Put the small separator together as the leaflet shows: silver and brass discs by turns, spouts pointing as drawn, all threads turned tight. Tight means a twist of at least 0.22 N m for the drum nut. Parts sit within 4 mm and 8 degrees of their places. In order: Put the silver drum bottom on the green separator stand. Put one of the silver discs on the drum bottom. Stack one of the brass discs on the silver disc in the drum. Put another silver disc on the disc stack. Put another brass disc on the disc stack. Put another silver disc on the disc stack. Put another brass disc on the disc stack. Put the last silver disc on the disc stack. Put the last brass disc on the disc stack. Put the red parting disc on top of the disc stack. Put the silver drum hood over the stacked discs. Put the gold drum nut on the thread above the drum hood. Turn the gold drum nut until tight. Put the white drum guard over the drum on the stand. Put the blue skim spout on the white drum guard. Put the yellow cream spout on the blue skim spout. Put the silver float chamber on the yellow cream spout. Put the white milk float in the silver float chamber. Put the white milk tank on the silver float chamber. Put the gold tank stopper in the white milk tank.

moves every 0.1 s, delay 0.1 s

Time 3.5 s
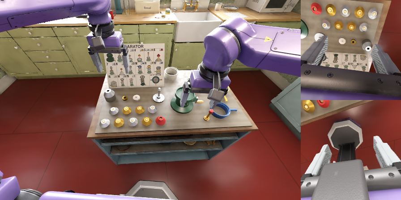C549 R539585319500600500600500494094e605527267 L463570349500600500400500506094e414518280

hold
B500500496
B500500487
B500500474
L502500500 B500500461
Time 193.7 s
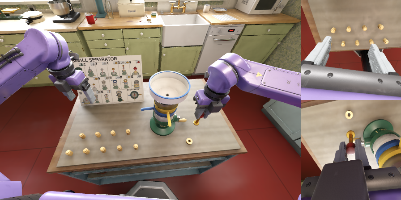C549 R548601320500600500400500490020e617548271 L428594332500600500599500484080e373569277

R495431516
R491431517e475470506
R487432518
R479435519
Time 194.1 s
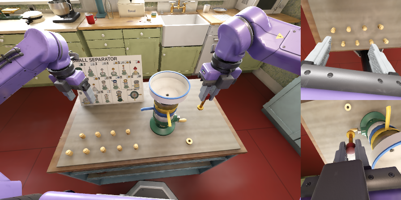C549 R547579325499600500400499490020e611539272 L428594332500600500599500484080e373569277

R471440521
R460450522
R450461523
R442476523
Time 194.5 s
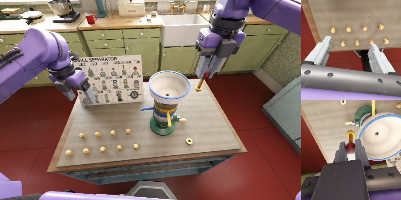C549 R539560332500600499400499490020e597528276 L428594332500600500599500484080e373569277

R440489522
R449505518
R463515513
R479516508
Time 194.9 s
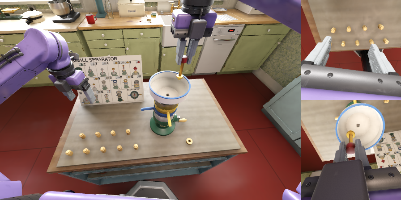C549 R522554338500600500400500490020e580524283 L428594332500600500599500484080e373569277

hold
hold
hold
hold
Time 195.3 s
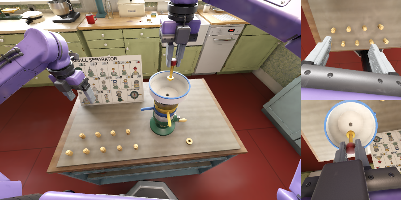C549 R516558340499600500400499490020e576526286 L428594332500600500599500484080e373569277

hold
R500513500
R501526500
R500540500
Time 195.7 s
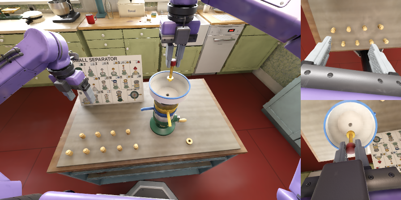C549 R516559341500600500400500490020e577526287 L428594332500600500599500484080e373569277

R500547500
R500545500
R500539500
R500529499
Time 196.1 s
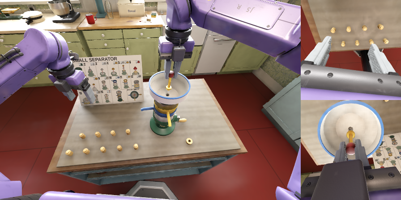C549 R516572341500600500400500490020e581532290 L428594332500600500599500484080e373569277

R500522499
R500516499
R500513500
R500514500
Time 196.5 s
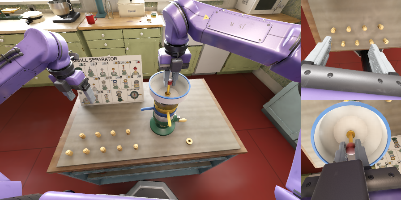C549 R516580341499600500400500490020e584535292 L428594332500600500599500484080e373569277

R500514501
hold
hold
hold
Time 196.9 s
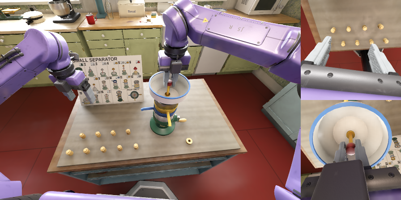C549 R516581341499600501400499490021e584536293 L428594332500600500599500484080e373569277

hold
hold
R501506500
R500502500499500500520
R500501500
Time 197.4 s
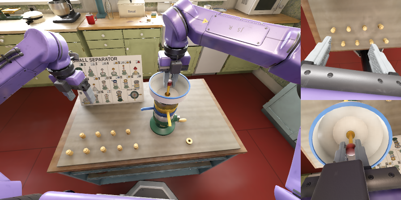C549 R516581341499600501400499490020e584536292 L428594332500600500599500484080e373569277

hold
hold
hold
hold
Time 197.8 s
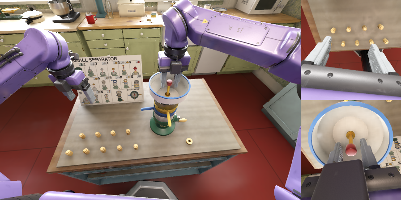C549 R516581341499600500400499490040e584536292 L428593332500600500599500484080e373569277

hold
hold
R501484500
R503468499
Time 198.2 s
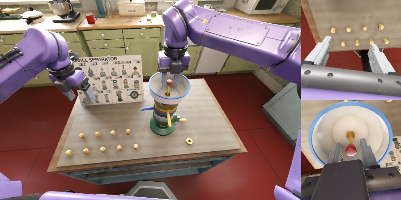C549 R516581341499600500400499490040e584536292 L428594332500600500599500484080e373569277

R515457495
R529457491500500500540
R547471486
R560488483
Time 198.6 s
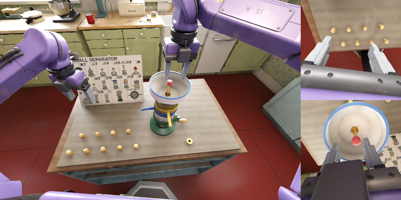C549 R521569339499600500400499490067e585532288 L428594332500600500599500484080e373569277

R567504481
R568513480499500499500
R568517480
R566517481
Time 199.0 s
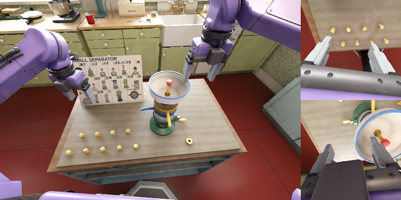C549 R541569334499600500400499490080e599532279 L428594332500600500599500484080e373569277

R558514483
R547510486
R531506490
hold
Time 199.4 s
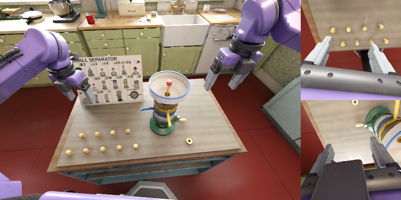C549 R559573329499600500400499490080e612538269 L428593332500600500599500484080e373569277

hold
hold
hold
hold
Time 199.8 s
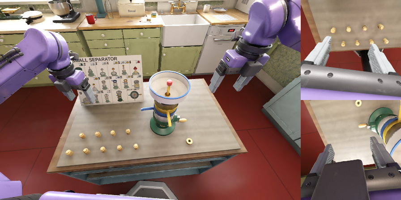C549 R562574328500600500400500490080e615539266 L428594332500600500599500484080e373569277

hold
hold
hold
hold
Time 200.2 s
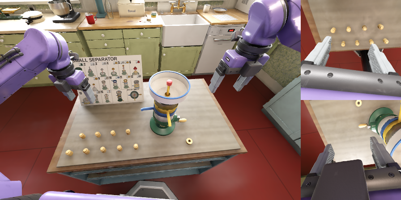C549 R562574328500600500400500490080e615539266 L428594332500600500599500484080e373569277

hold
hold
hold
hold
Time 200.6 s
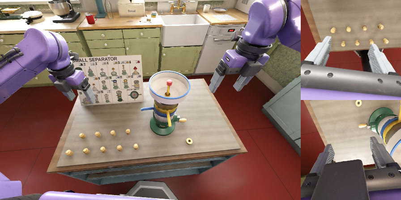C549 R562574328500600500400500490080e615539266 L428594332500600500599500484080e373569277

done
